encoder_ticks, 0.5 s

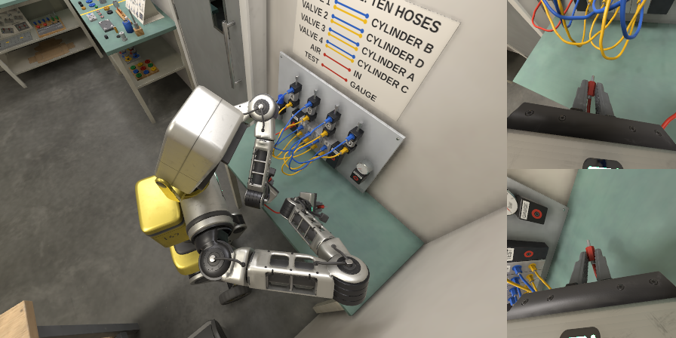R joints 101 33 -127 128 29 -67 -23, 447 -107 97, 69 9 -72, -43 -75 -50, 15. L joints 110 -12 -119 120 88 -100 -34, 308 63 130, 50 56 -67, 43 -82 -37, 15. Torso joints 403. Base. Camera 110 -379 986, 16 51 -84, 93 -37 -5
3200,2428,599,3504,2375,1283,1782,15,3299,1911,696,3414,3051,908,1661,15,403,0,0,2048

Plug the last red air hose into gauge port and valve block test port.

3135,2577,622,3365,2196,1686,1672,0,3273,1843,652,3213,2978,904,1325,0,405,0,0,2048
